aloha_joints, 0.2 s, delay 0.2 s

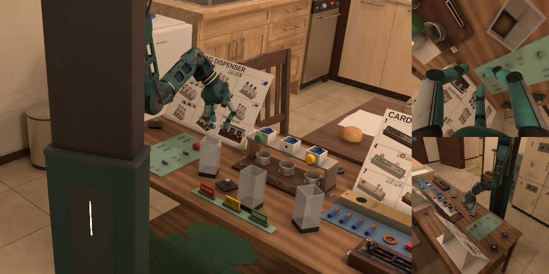R joints 15 9 99 -40 -87 -109, 450 -177 148, 13 -7 -99, -2 100 -8, 39, tips 0 -33 152, 16 9 153, -28 16 153. Torso joints 779. Base. Camera -1170 -494 883, 88 19 -43, 24 -97 6
[0.258, 0.164, 1.725, -0.703, -1.519, -1.904, 0.26, 0.000, -0.033, 0.152, 0.016, 0.009, 0.153, -0.028, 0.016, 0.153, 0.779, 0.000, 0.000, 0.000]

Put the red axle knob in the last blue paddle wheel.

[0.043, 0.232, 1.399, -0.750, -1.485, -1.604, 0.27, 0.000, -0.033, 0.153, 0.015, 0.009, 0.153, -0.028, 0.016, 0.153, 0.779, 0.000, 0.000, 0.000]
